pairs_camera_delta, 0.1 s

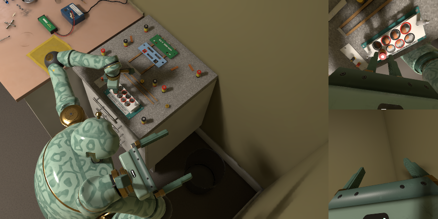R 25 109 801, 89 -43 14, 45 81 -37, 110. L -237 -104 1647, -3 45 89, -4 89 -45, 28. Base. Camera 1508, 4 -45 -89

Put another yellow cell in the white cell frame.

R: position x=+0 y=+0 z=+0 | L: position x=+19 y=+9 z=-23 rotation rx=+0.0 ry=-0.1 rz=+0.1 grip=+8 | base forward=+0 left=+0 turn_left=+0.0
